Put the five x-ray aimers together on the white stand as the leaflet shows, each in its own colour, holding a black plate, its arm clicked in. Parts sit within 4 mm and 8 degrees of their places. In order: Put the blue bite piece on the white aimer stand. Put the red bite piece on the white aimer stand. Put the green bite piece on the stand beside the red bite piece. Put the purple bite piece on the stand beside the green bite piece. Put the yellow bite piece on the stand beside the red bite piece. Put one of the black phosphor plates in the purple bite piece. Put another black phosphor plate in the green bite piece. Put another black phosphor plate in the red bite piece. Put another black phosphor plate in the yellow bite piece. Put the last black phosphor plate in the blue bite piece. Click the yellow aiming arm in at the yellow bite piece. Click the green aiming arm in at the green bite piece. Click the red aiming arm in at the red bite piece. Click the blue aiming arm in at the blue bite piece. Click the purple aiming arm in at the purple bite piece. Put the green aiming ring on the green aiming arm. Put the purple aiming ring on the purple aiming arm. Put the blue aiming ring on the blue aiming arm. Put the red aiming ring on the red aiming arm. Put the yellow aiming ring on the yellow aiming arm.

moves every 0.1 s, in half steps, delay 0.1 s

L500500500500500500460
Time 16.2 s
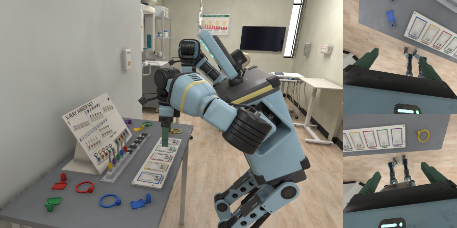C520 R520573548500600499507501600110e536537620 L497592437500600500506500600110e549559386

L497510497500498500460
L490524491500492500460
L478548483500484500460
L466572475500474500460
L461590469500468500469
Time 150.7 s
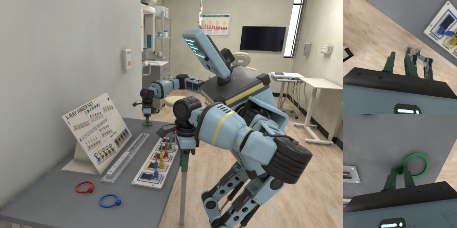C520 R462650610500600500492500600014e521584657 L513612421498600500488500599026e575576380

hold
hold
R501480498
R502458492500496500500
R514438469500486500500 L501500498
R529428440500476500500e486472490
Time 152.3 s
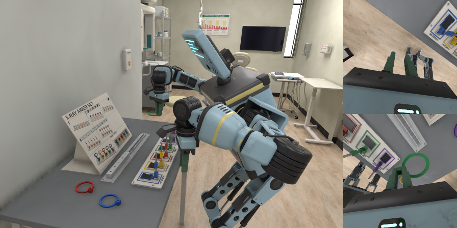C520 R485612560500600500423500564013e502565634 L513612421498600500488500599026e575577380

R547472395500460500500
R547482395498464499500e468474400
R544502405498470499500e475484404
R537522421498474499500e479502418
R521532452498482499500e486512452
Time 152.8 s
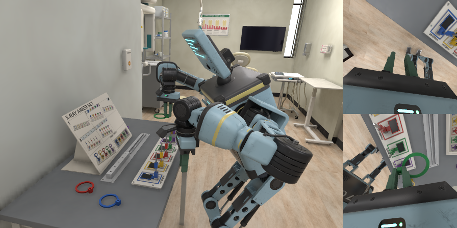C520 R497605531499600500405499531013e492557607 L513612421498600500488500599026e575576380

R507530483498492499500
R503520499
R499508502500500500500
R498502499 L500500500
hold
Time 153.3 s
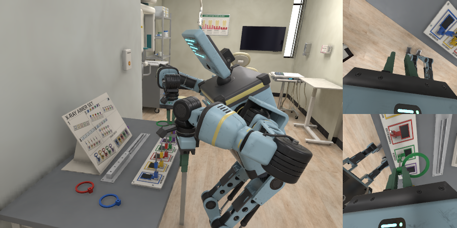C520 R500611525500600500403500523013e490559601 L513612421498600500488500599026e575576380

hold
hold
R502510501
R503518499
R502520501
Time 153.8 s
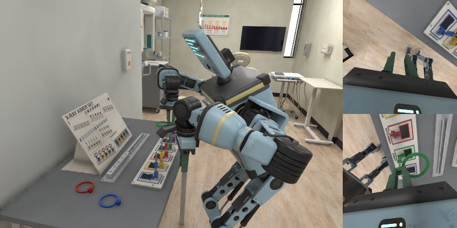C520 R500613525500600500403500523013e489560601 L513612421498600500488500599026e575576380

R500518500500498500500
R500524500
R500532500
R500536500
R500536500
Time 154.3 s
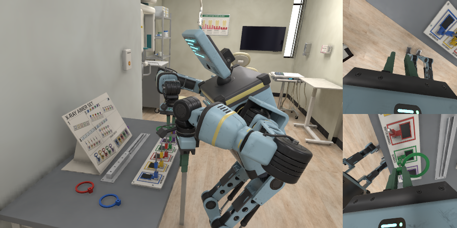C520 R500620525500600500403500522013e488564600 L513612421498600500488500599026e575576380

R500532500
R500526500
R500516500
R500510500
hold
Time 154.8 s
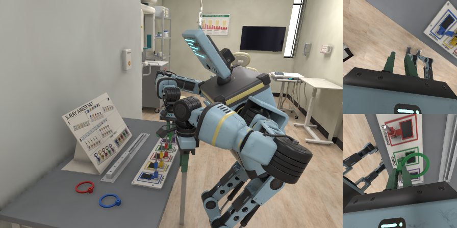C520 R500627525500600500402500522013e487568600 L512612421498600500488500599026e575576380

hold
R500500500500500500517
hold
hold
hold
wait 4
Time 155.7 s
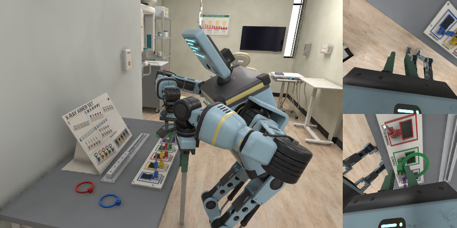C520 R500627525500600500402500522030e487569600 L513612421498600500488500599026e575576380

R500486500500502500500
R500472506500508500500e505480510
R503466532500524500500e513472533
R501464559500540500500e520472563
R482464585500548500500
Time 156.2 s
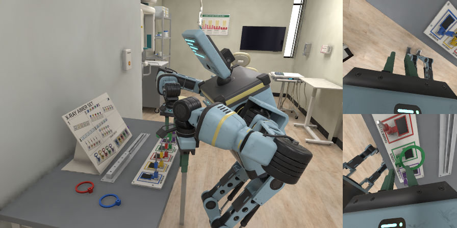C520 R501622530500600500406500535030e489565603 L513612421498600500488500599026e575576380

R461466599500550500500
R442474599500548500500
R429484593501544498500
R419492586501540498500e538510568
R411496584502538501500e532508552
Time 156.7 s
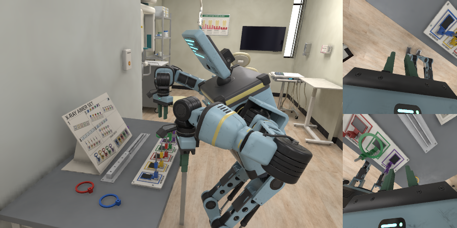C520 R487614556500600499431501572030e499564629 L513612421498600500488500599026e575577380

R407502578502538501500e522514536
R404510573502538501500e514514523
R399516569501538503500
R396518564499538502500
R398524559500538500500
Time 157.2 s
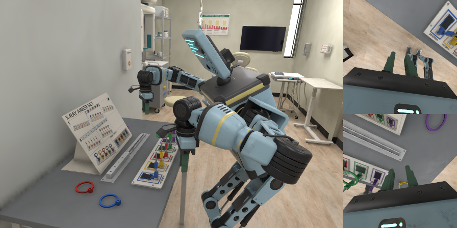C520 R460616577500600500462501592030e504568639 L513612421498600500488500599026e575577380

R395530555502538501500
R395538549501540503500e474514469
R397544543501544503500e467514456
R401556536501548503500e462520446
R406566525501552503500
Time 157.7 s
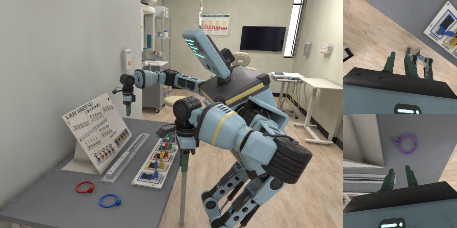C520 R432626591501600499501501600030e499572632 L513612421498600500488500599026e575576380

R428572509501558503500
R455572497499556502500
R479554493499540502500
R494532492501522503500
R500516494
